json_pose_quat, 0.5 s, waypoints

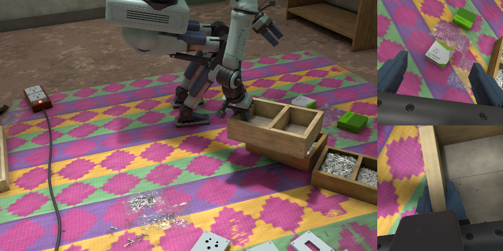R 159 -399 188, 30 34 -89, 77 -64 2, 20. L 416 -3 327, 61 -36 -71, -50 -86 0, 94. Camera -115 -1442 829, 6 85 -53, 99 -12 -8
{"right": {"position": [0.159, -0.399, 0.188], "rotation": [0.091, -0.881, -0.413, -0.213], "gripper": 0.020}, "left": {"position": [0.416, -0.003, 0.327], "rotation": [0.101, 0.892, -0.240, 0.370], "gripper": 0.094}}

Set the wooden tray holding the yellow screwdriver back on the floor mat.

{"right": {"position": [0.095, -0.436, 0.125], "rotation": [0.018, -0.956, -0.134, -0.260], "gripper": 0.001}, "left": {"position": [0.416, -0.002, 0.327]}}
